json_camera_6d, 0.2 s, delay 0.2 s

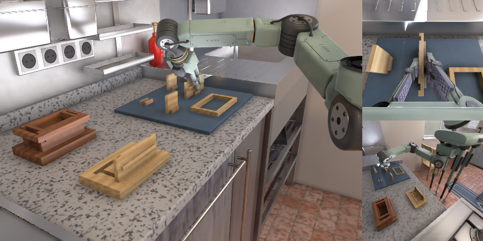R 46 -138 1106, 35 46 82, 86 20 -47, 16. Base. Camera 375, -1 -92 -40
{"arm": {"position": [0.046, -0.138, 1.106], "rotation": [0.376, -0.868, 0.323, 0.859, 0.195, -0.474], "gripper": 0.016}, "base": [0.000, 0.000, 0.000]}

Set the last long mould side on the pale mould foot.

{"arm": {"position": [0.046, -0.152, 1.102], "rotation": [0.370, -0.870, 0.326, 0.863, 0.192, -0.467], "gripper": 0.000}, "base": [0.000, 0.000, 0.000]}
